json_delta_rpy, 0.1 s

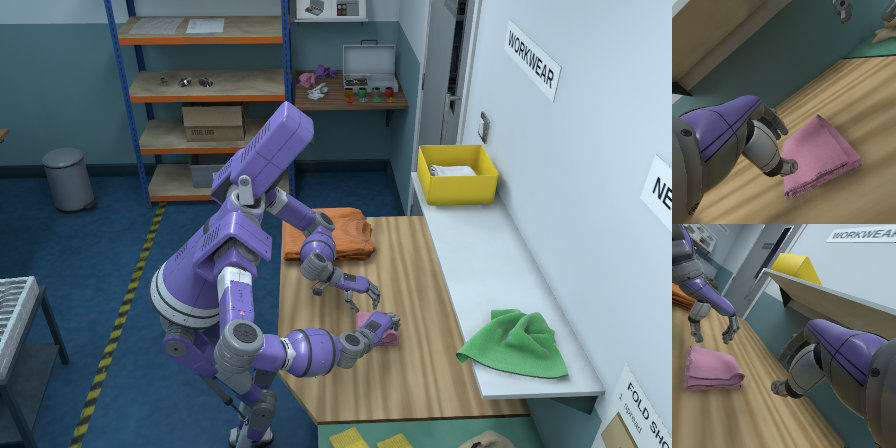R 466 -260 953, 37 44 -82, 52 63 57, 33, tips 15 23 124, 21 71 125, 4 71 125, -13 72 122. L 436 -60 870, 33 -2 -94, -94 6 -33, 43, tips 15 -18 124, 21 -76 125, 4 -76 125, -13 -76 122. Base. Camera 265 -1465 2141, 4 83 -56, 100 -5 1

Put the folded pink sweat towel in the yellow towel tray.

{"left": {"position": {"x": -1.0, "y": -1.0, "z": -3.0}, "grip": 0.44}}
